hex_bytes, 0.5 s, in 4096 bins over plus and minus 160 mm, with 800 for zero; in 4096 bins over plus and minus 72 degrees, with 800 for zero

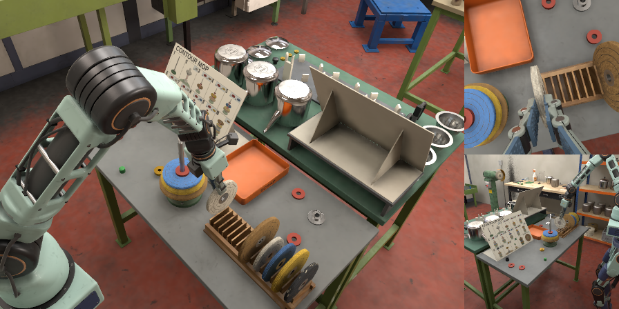R -8 842 696, 21 96 17, 69 -2 -72, 11. Base. Camera 1046, 3 71 70, 100 -4 0

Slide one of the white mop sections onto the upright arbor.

8325D15C66748A06E7FFF800800800
